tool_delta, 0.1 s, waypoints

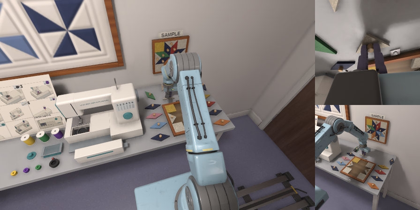R 68 692 711, 0 100 0, 99 0 11, 13. Camera 717, 0 74 67, 100 0 0

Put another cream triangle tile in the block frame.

R500500485500499500497
